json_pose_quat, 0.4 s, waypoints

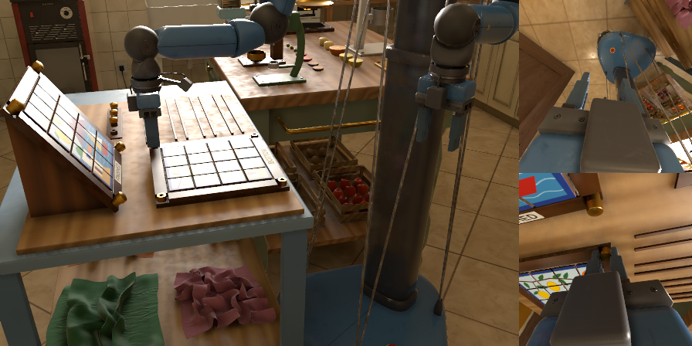R 505 -323 929, 0 0 -100, -52 -85 0, 20. L 191 223 995, 0 0 -100, 0 -100 0, 56. Base. Camera 1085 626 1399, -62 -63 -46, -71 70 -1
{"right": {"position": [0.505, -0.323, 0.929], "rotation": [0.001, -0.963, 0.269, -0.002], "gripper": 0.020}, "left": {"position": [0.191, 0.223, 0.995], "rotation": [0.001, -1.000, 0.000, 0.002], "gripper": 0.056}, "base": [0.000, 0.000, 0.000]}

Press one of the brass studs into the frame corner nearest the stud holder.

{"right": {"position": [0.504, -0.323, 0.915], "rotation": [0.000, -0.963, 0.269, -0.001], "gripper": 0.000}}
